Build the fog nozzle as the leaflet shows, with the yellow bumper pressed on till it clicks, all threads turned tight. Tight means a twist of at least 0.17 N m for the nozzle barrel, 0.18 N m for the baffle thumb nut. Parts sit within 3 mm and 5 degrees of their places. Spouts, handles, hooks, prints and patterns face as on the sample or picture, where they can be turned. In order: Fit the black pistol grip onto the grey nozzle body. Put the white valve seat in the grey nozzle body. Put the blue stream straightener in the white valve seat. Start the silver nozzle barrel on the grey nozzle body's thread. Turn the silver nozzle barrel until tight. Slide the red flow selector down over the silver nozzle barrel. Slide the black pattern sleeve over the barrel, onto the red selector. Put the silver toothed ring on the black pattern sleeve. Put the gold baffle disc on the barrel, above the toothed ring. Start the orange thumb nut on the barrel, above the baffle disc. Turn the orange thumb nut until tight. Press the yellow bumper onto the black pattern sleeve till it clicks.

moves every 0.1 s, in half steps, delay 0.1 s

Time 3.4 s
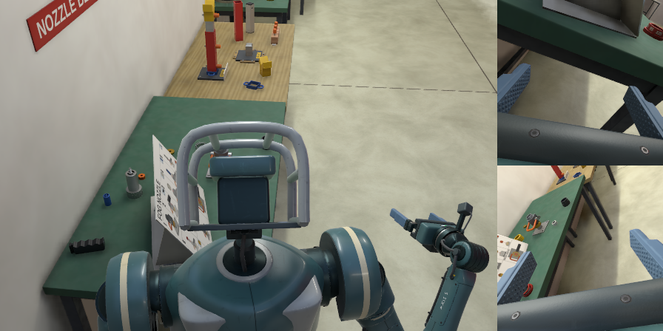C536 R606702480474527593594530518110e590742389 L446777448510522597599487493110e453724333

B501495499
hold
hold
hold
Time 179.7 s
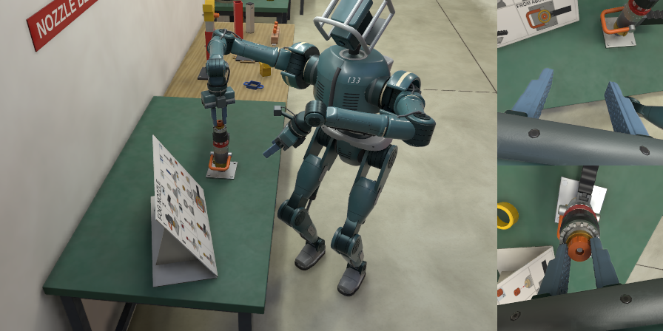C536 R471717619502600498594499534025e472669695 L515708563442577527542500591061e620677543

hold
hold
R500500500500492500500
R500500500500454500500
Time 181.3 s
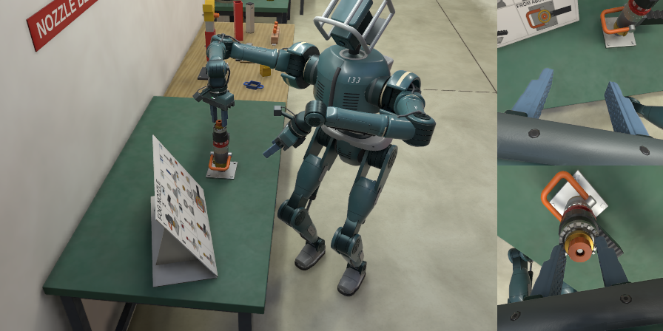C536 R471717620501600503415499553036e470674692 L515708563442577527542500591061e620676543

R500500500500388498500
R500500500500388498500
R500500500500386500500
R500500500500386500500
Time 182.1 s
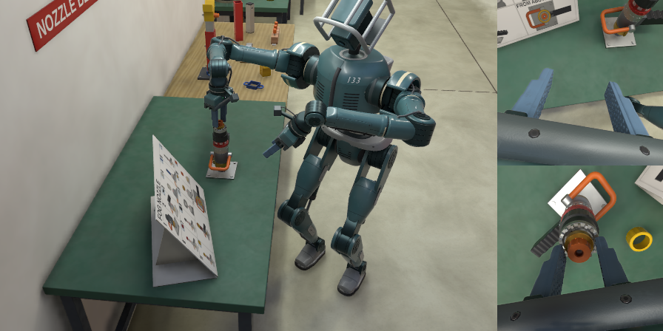C536 R471717619498600501451500413036e470676692 L515708563442577527542500591061e620677543

R500500500500386498500e500502508
R500500500500386498500
R500500500500386498500
R500502500502388500500
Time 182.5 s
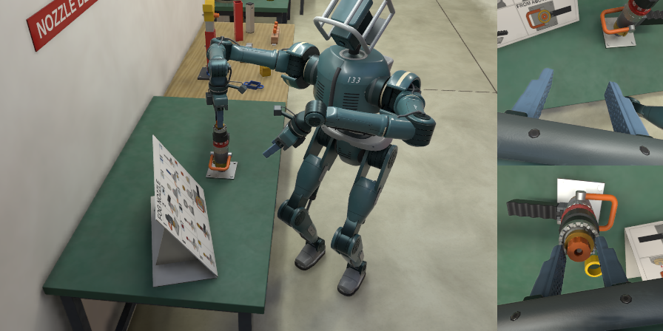C536 R471717619498600498531499405036e470677693 L515707563441577527542500591061e620676543

R500500498502388500500
R502500498502386498500
R502500500500392498500e500500500
R500500500500432500500
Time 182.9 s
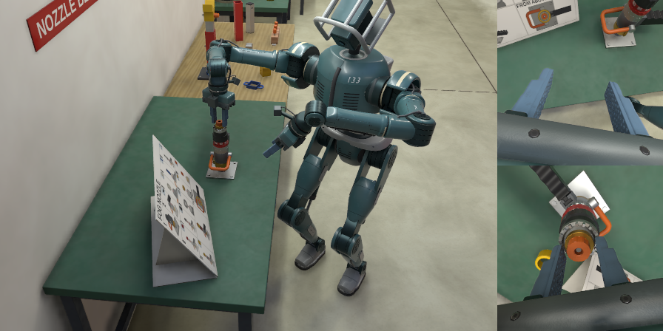C536 R471717619500600498590499456036e469679693 L515708563442577527542500591061e620677543

R500500500500474500500
hold
R500500500
R500498500500500500464
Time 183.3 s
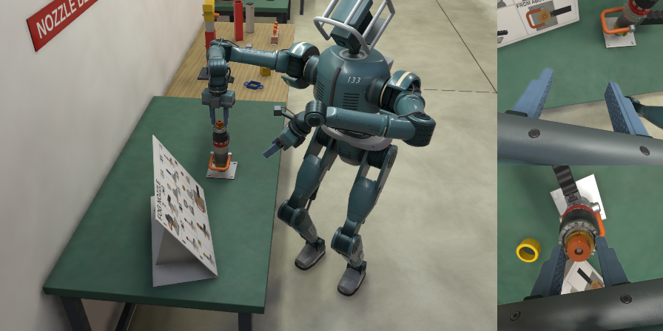C536 R471717619500600498597499476036e469679693 L515708563442577527542500591061e620677543

hold
R500500500
hold
R500500500500508500500
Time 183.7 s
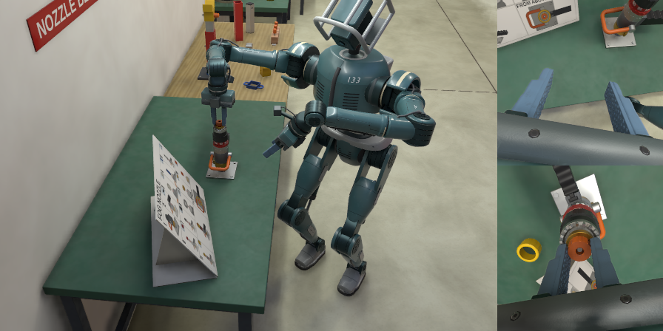C536 R471717619500600498597499476025e469679693 L515708563442577527542500591061e620677543

R500500500500544500500
R500500500500582502500
R500500500498602502500
R500500500498604502500
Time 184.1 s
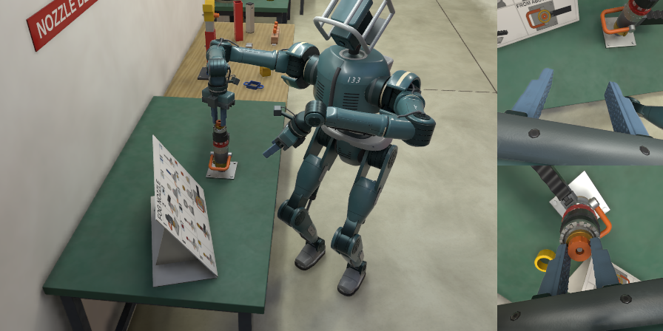C536 R471717619499600498581499441025e469679693 L514708563442577527542500591061e620677543

R502500500500608502500e502490500
R502500500500606502500
R502500500500606502500
R502500500500608502500
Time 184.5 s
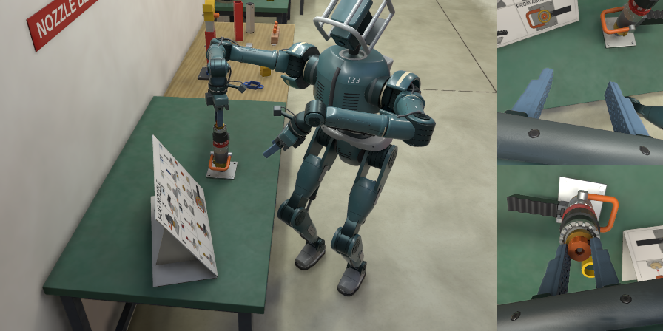C536 R471717619498600499517499402025e470677693 L514708563442577527542500591061e620677543

R502500498498606502500
R502500498498606502500e502488498
R502500498498606502500
R502500498498606502500
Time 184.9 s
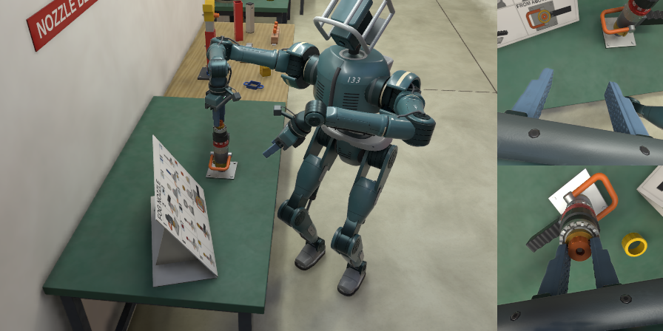C536 R471717620498600501444500417025e470676693 L514707563442577527542500591061e620677543

R502500498498606502500
R502500496498608502500
R500500496498608502500e502490500
R500500496498606504500
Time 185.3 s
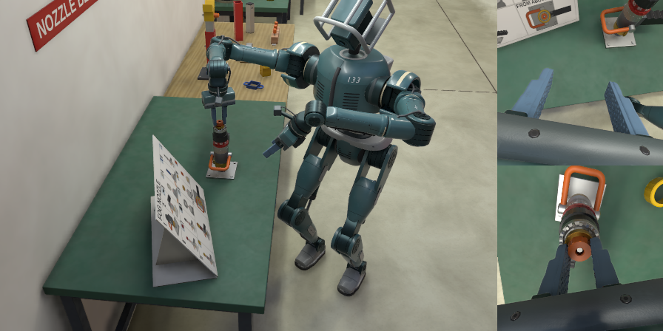C536 R471717620500600503402501479025e470675692 L515707563442577527542500591061e620676543

R500500496498606504500
R500500496498606504500
R500500496498608504500e502494504
R498500496498606504500
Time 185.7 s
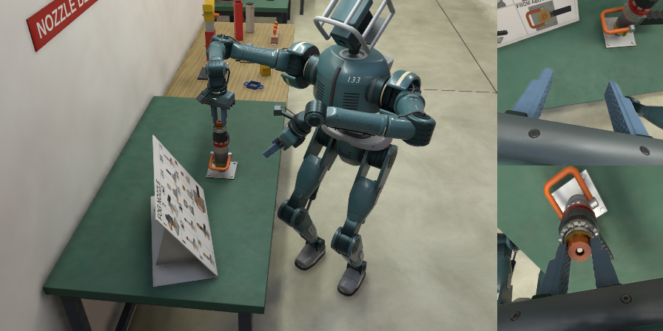C536 R471717620502600503414500552025e470674692 L515708563442577527542500591061e620676543

R498500498498590504500
R500500500500576502500
R502500500500566500500e502492500
R500500498500562500500
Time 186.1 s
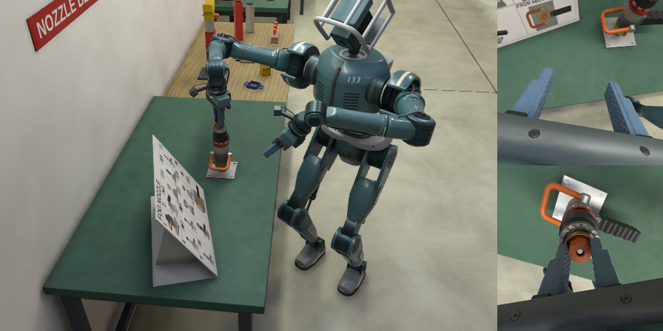C536 R471717620502600501459500591025e471673693 L515707563442577527541500591061e621676543

R500500498500542502500
hold
hold
hold
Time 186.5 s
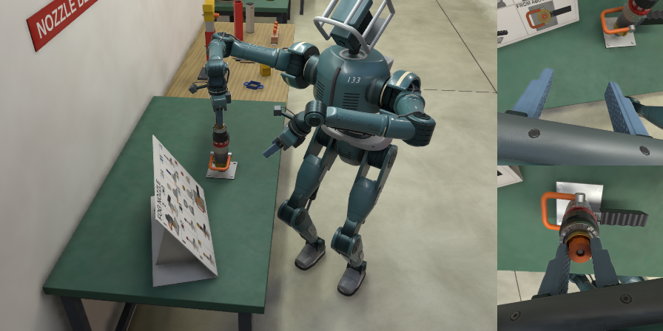C536 R471717619502600501481500598025e471672693 L515707563442577527542500591061e620676543

R502500500500514500500
R502500500500526500500
R500500498500520500500
R500500498500508500500
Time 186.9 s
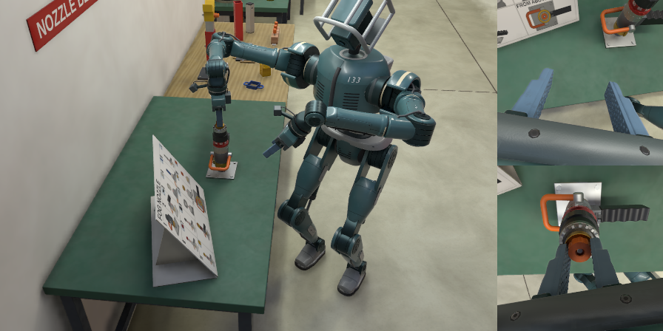C536 R471717619502600500492500600024e471672694 L515707563442577527542500591061e620676543

hold
hold
R500500500500514500500
R500500498500526500500
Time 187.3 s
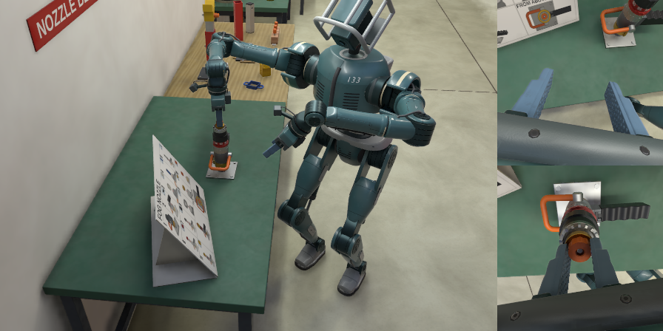C536 R471717619502600500494500600024e471672694 L515707563442577527542500591061e620676543

R500500498500522500500
hold
hold
R500500498500532500500
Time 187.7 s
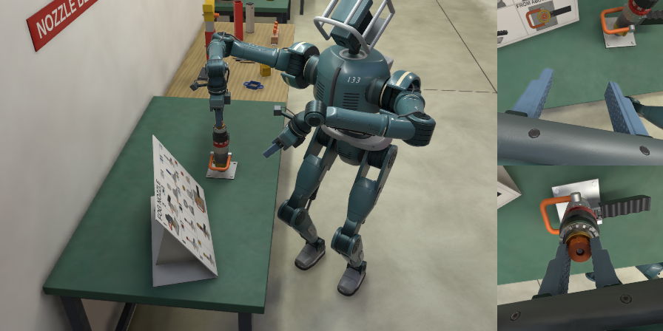C536 R471717619502600500505500600024e471672694 L515707563442577527542500591061e620676543

R500500498500560500500e502492500
R500500498500574502500
R500500498500570502500
R500500498500546500500
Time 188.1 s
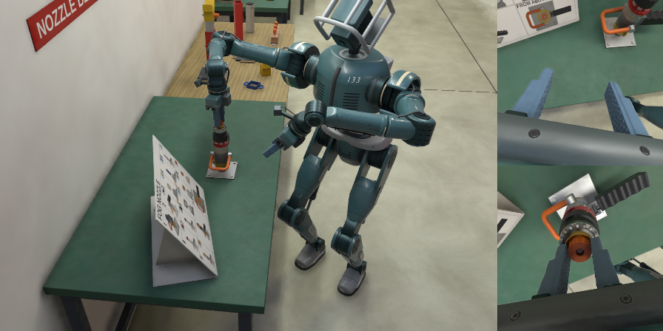C536 R471717619502600500543499590025e471671694 L515707563442577527542500591061e620676543

hold
R498500500500506500500
hold
R498500500500504500513
hold
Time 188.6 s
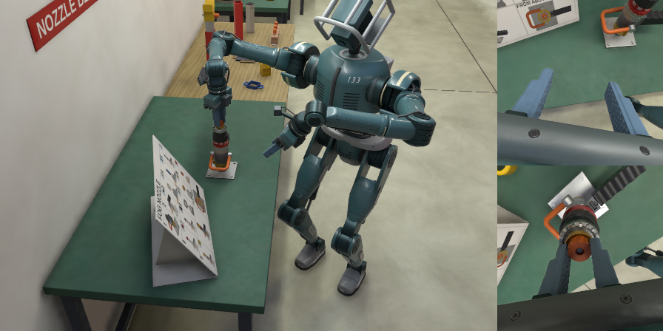C536 R471717619503600499554499584024e471671694 L515708563441577527542500591061e621676543

hold
hold
hold
hold
R500478500500498502500
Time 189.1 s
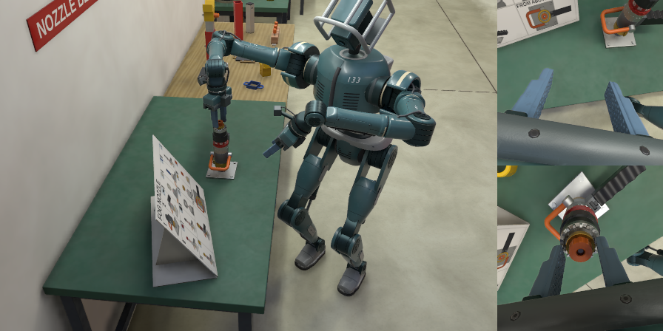C536 R471717619503600499555499583037e471671694 L515708563442577527542500591061e620676543

R500460502502494502540
R502462504504484504540
R502482508506472508540
R501496512505466512533
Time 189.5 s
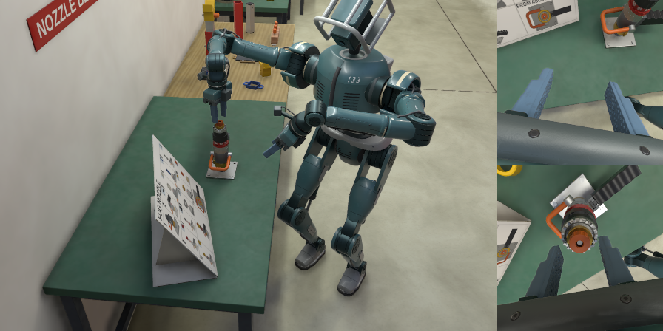C536 R471711620501600500551499586047e472669693 L515707563441577527542500591061e620676543

R501504512505464512500
R502508510505464512500e502496506
R498508508503464512500e504492508
R492504504503464512500e502498508
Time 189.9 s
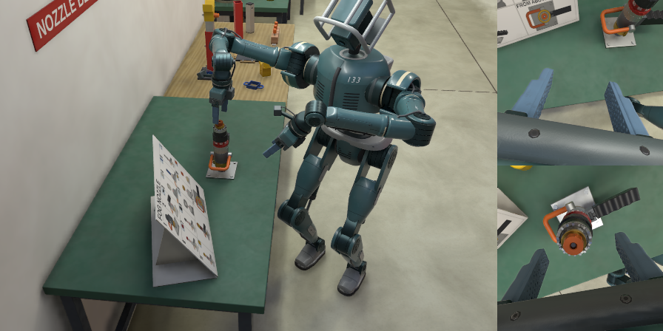C536 R472711622491600503527499596080e472668694 L515708563442577527542500591061e620676543

R486500499501464514500
R478498495501464514500
R470494493499462514500
R462492488499464512500
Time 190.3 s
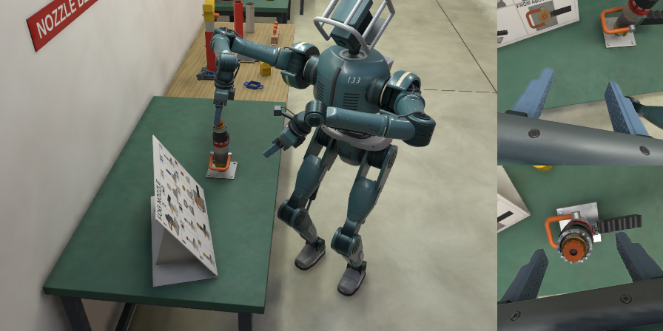C536 R469712622481598501501500600080e472668696 L515708563442577527542500591061e620677543

R457490484499464512500
R451486480497464512500
R449484478497464512500
R443482477495464512500
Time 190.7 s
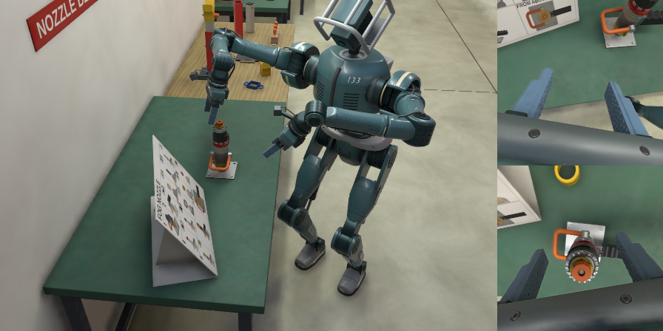C536 R460710619473596493475500597080e472669696 L515708563442577527542500591061e620677543

R441484475495462512500
R443494475493462512500
R445504476493462512500
R449516478491464512500e497512512
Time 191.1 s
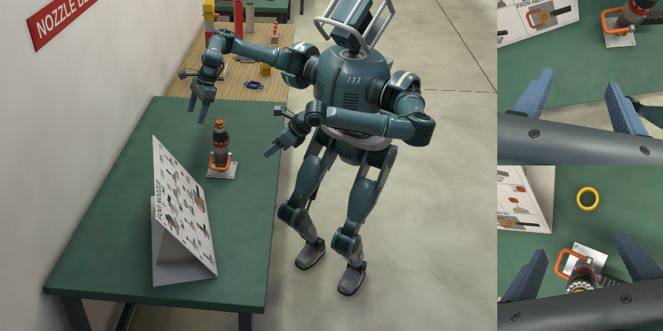C536 R448707614468593482450500587080e472670697 L515707563441577527542500591061e620677543

R453526480492464510500
R459536484492462510500
R463546486492462510500
R464556488490464508500
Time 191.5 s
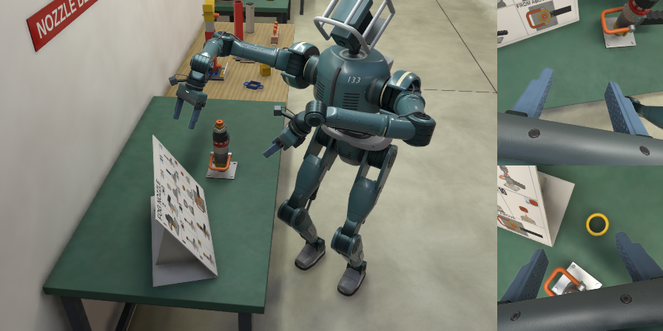C536 R438712609468589468429500571080e471674699 L515707563441577527542500591061e620676543

R468562489490464508500
R470572491490462506500
R474576491490462506500
R476584493488462505500
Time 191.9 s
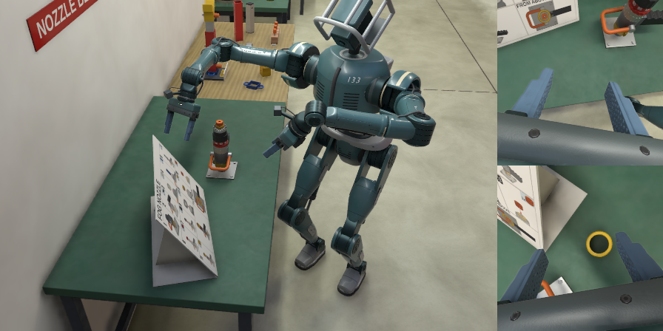C536 R431724607474585454413500550080e470682703 L515708563442577527542500591061e620677543

R480588495488462503500
R480592497488464503500
R484588497490466504500
R488570497492472502500
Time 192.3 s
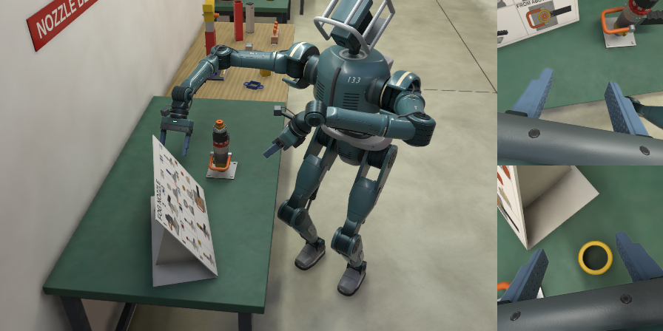C536 R426742606485580441403500525080e469691704 L515707563441577527542500591061e620676543

R492550500494480502500
R498526500
R500508500
hold
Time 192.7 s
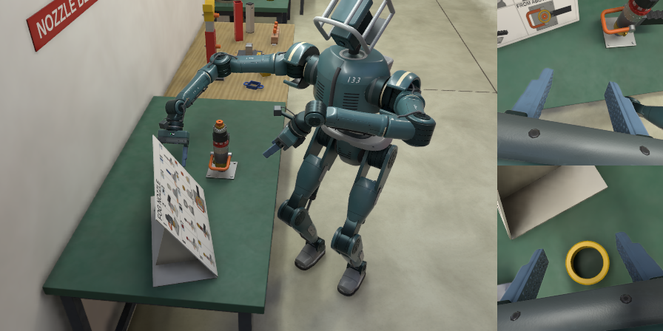C536 R424754606493577436401500511080e469697702 L515708563442577527542500591061e620676543

hold
R500516506
R497534512
R497550512e498512494
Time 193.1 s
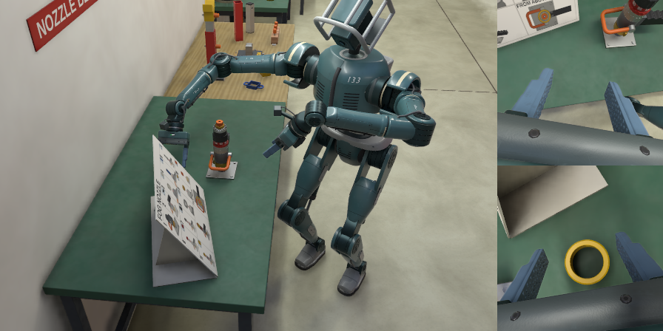C536 R424756606492577436401500511080e469697702 L515707563441577527542500591061e620676543

R498552504
R500544500
R502532500
R500514500
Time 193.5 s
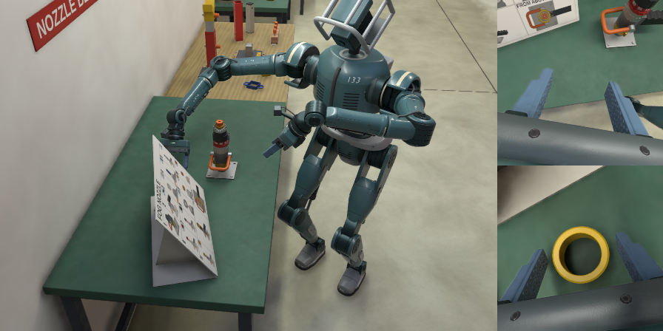C536 R424765607492577436401500511080e469700701 L515708563442577527542500591061e620676543

hold
R500500500
R500500500500500500460
R500500500500500500460
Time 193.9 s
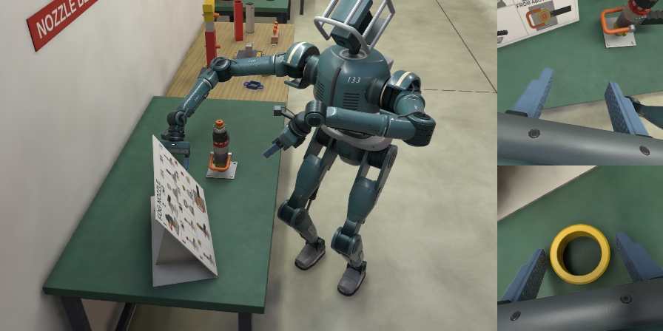C536 R424767607492577436401500511080e469701700 L515708563442577527542500591061e620676543

R500500500500500500460
R500500500500500500460
R500500500500500500460
R500500500500500500490
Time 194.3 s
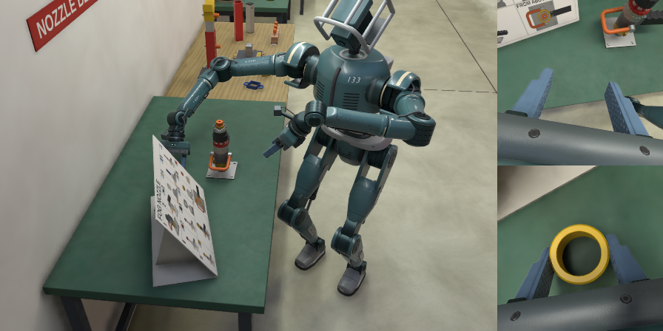C536 R424767607492577436401500511058e469701700 L515708563442577527542500591061e620676543

R500500500500500500490
R500500500500500500490
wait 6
R502478500
R502454500
R508424500500502500500
R518406503500504498500
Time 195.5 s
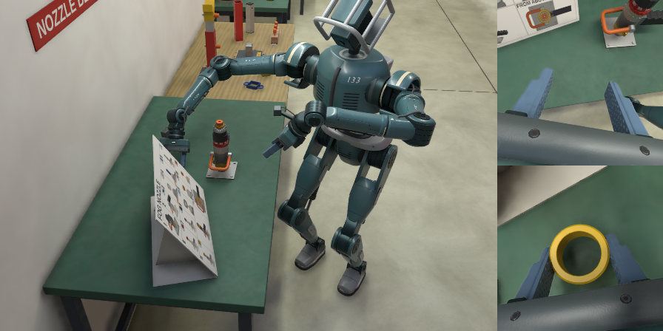C536 R424762607492577436401499511058e469699702 L515708563442577527542500591061e620676543

R528396505500508500500
R534398506500510500500
R540398504500510500500
R542398504500510500500
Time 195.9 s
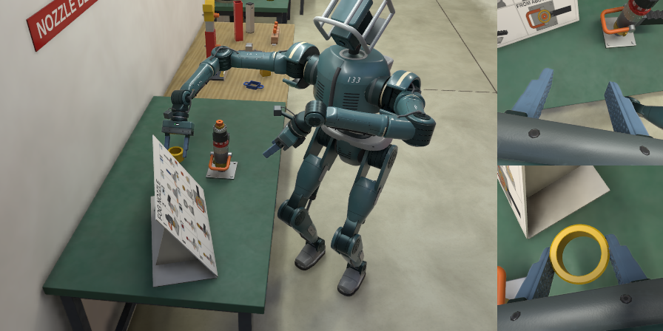C536 R430742608489577437401500516058e470691709 L515708563442577527542500591061e620676543

R542398504500510500500
R542400506500510498500e507470516
R546400506500512500500e507468514
R550404508500514500500
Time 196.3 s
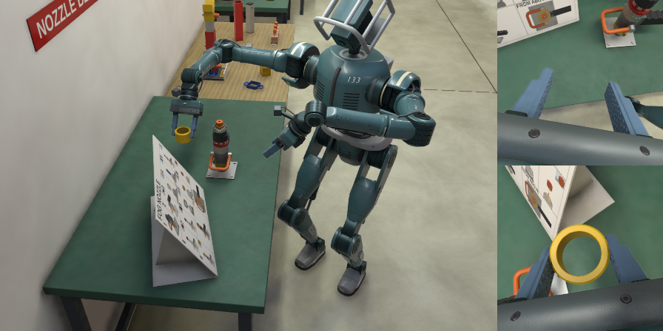C536 R438721609485577438403500523058e472686714 L515708563442577527542500591061e620676543

R560414511500516500500
R569428513500520500500
R581466518500524500500
R589504522500528500500
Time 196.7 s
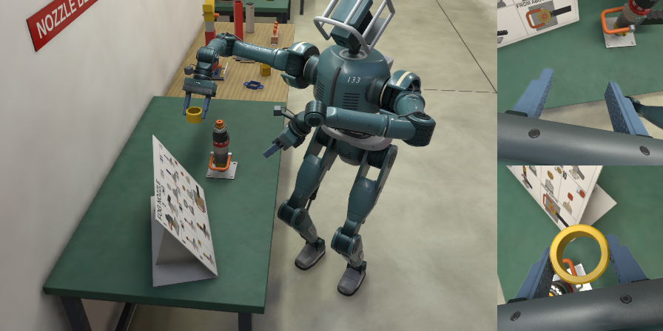C536 R451703612477577440406500535058e473681716 L515708563442577527542500591061e620676543

R581536524498526498500
R565544519498520498500
R542546512500512498500
R520538505
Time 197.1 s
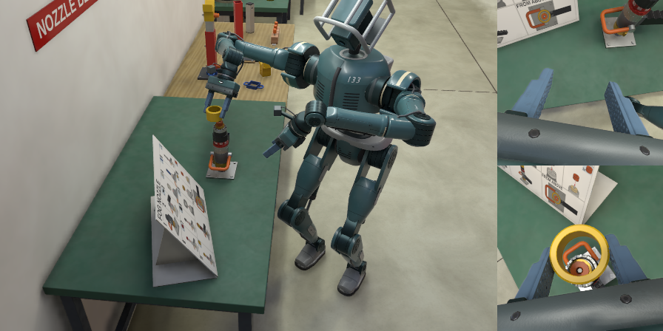C536 R467707616467576444414500551058e474682719 L515708563442577527542500591061e620676543

R506524502500502500500
hold
hold
hold
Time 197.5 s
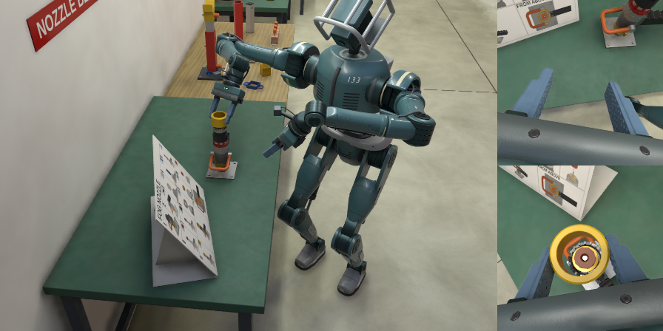C536 R470712617466576445415500553058e474683720 L515708563442577527542500591061e620676543

R500510502
R500520506502500498500
R500518506
R500510502
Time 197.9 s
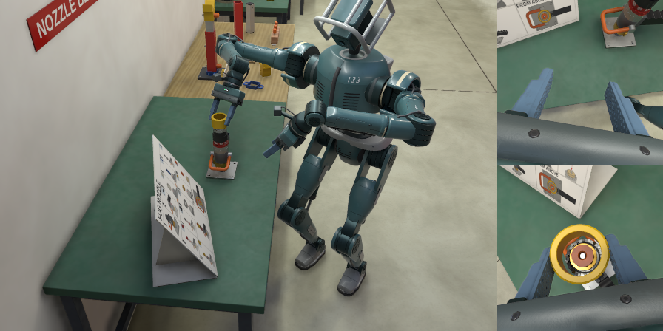C536 R470715618466577446415500553058e475684720 L515708563442577527542500591061e620676543

R500508500
R500510500
R500516500
R500522500
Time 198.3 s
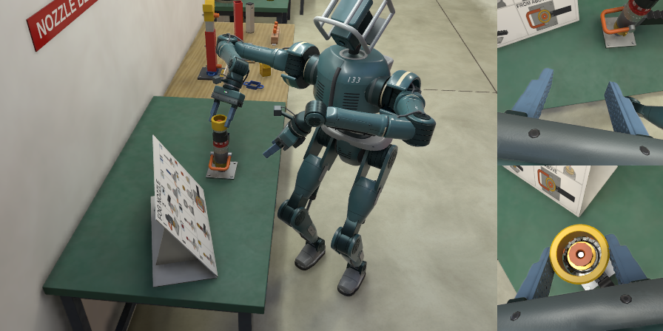C536 R470717618466577446415500553058e475684721 L515708563442577527542500591061e620676543

R500524500
R500522500
R500514500
R500504500
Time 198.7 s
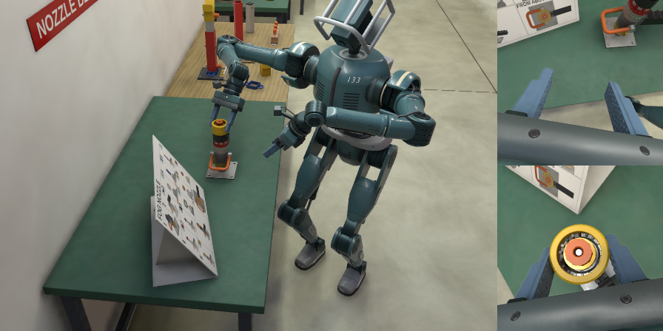C536 R470722618466577446415500553058e475685721 L515708563442577527542500591061e620676543

hold
hold
R500506500
R498512500
R500524500502500498500e500498500
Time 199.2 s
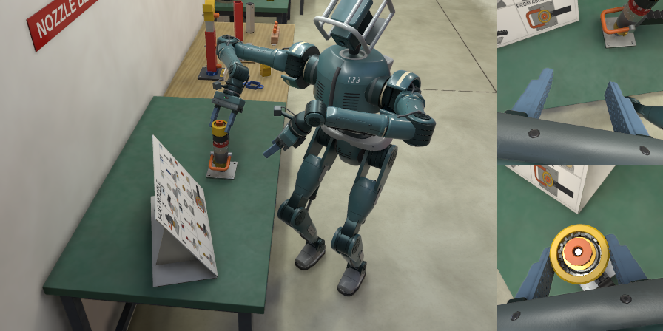C536 R470723618466577446415500553058e475686721 L515708563442577527542500591061e620676543

R500530500504500498500e498496496
R502542502506500496500
R502554502508500494500
R502564502510500492500
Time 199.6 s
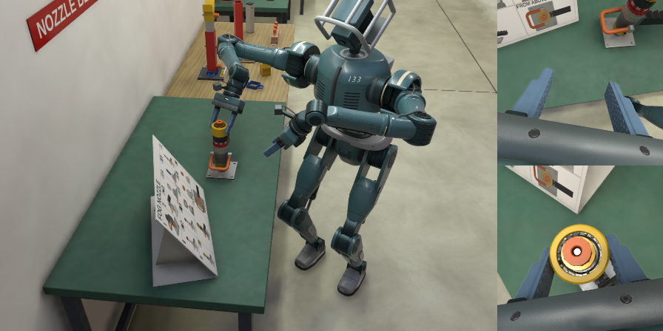C536 R470723618466577446415500553058e475685721 L515707563441576527542500591061e620676543

R502568502512500491500
R502566502
R500552502
R500534502508500494500
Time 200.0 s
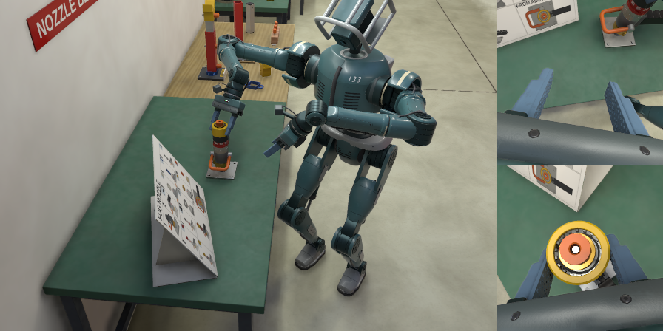C536 R470725618466577446415500553058e475686721 L515707563441576527542500591061e620676543

R500516500506500496500
R500500500502500498500
R500486500500500500500
R498480498
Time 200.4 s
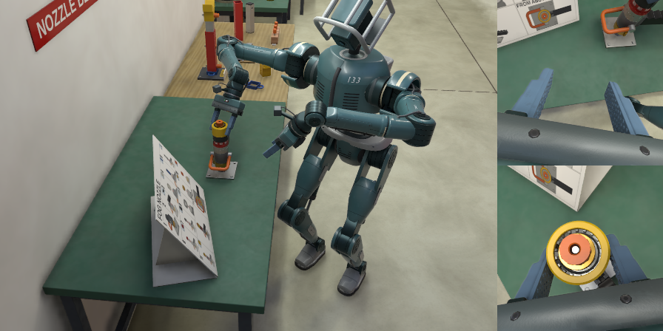C536 R470725618467578446415501553058e475686721 L515708563442577527541500591061e621677543

R500478498
R500488500
hold
hold
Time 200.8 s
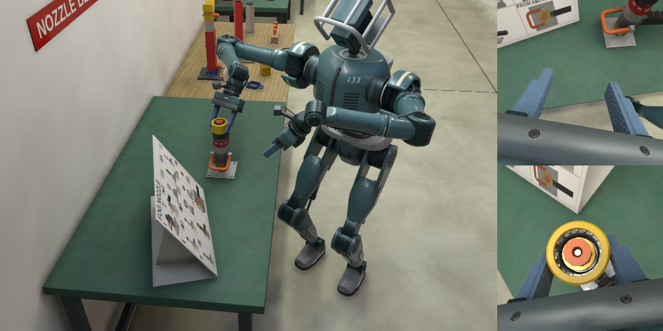C536 R469722618466577446415500553058e475685721 L515707563442577527542500591061e620676543

R500510500
R500518500
R500520500
R500512500
R500506500
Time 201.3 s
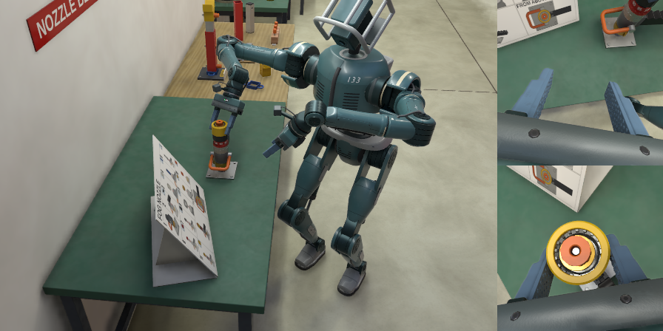C536 R469725618466577446415500553058e475686721 L515707563442577527542500591061e620676543

hold
hold
R500504500500500500514
hold
